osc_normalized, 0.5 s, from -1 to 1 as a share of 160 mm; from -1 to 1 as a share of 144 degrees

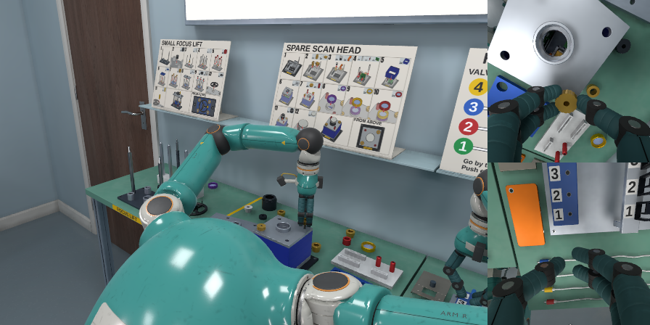R 367 -402 157, 1 0 -100, -1 -100 0, 7, tips 0 -13 146, 12 12 147, -12 12 147. L 443 24 144, 3 0 -100, 87 50 3, 16, tips 0 17 145, 12 -16 146, -12 -17 146. Base. Camera -383 -443 651, 72 61 -34, 65 -76 0

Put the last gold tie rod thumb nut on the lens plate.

[0.000, 0.000, 0.000, 0.000, 0.000, 0.000, 0.88, 0.000, 0.000, 0.000, 0.000, 0.000, 0.000, 0.000, 0.000, 0.000, -0.002, -0.002, -0.072, 0.000, 0.000, 0.000, 0.99, 0.000, 0.000, 0.000, 0.000, 0.000, 0.000, 0.000, 0.000, 0.000, 0.000, 0.000, 0.000]
